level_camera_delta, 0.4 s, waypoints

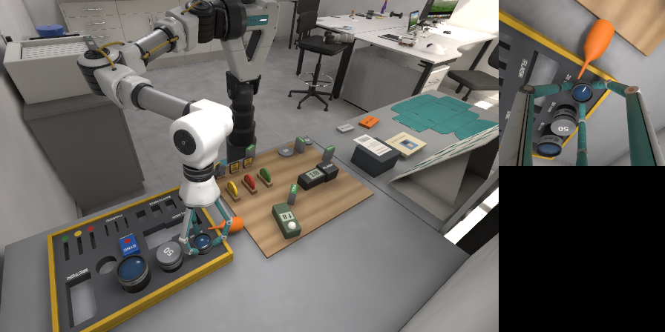R -90 549 341, -2 99 -15, 55 -11 -83, 40, tips 0 -27 198, 23 14 199, -22 13 199. Base. Camera 598, 3 65 76, 100 -5 0

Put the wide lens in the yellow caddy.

R500490500500500500507t500496500i503502500m498502501 B500500500
